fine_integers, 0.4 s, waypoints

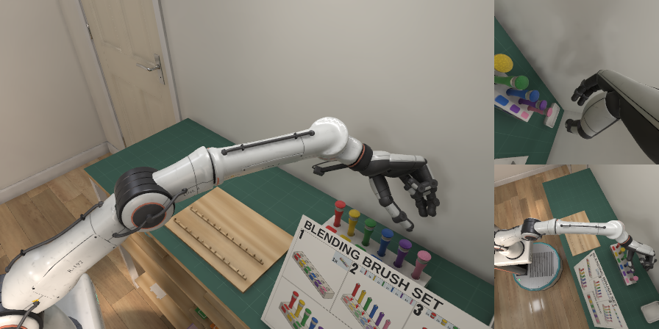R 926 -259 226, 8 -75 -66, 100 9 2, 50, tips 21 31 176, 34 102 178, 9 102 178, -14 57 94, -30 56 85. Camera 307 -573 856, 37 69 -62, 86 -50 -4
92644,-25878,22639,16284,17679,-7245,4977,2128,3107,17646,3382,10233,17751,892,10195,17802,-1375,5724,9391,-3002,5577,8453

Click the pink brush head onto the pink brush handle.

92635,-25708,23098,16277,17667,-7273,4951,2140,3069,17648,3380,10240,17749,889,10231,17770,-1378,5728,9405,-3025,5625,8381
